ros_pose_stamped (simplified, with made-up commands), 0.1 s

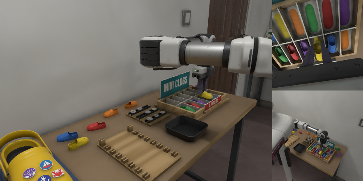R 492 -391 68, 0 0 -100, -37 -93 0, 20. Base. Camera 403 514 385, 40 -85 -33, -91 -41 -3
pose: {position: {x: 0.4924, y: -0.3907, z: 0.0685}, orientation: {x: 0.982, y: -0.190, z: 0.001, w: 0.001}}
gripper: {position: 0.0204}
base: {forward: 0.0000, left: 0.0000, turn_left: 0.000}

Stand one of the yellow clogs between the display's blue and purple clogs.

pose: {position: {x: 0.4924, y: -0.3906, z: 0.0545}, orientation: {x: 0.982, y: -0.190, z: 0.002, w: 0.002}}
gripper: {position: 0.0003}
base: {forward: -0.0002, left: 0.0000, turn_left: 0.000}
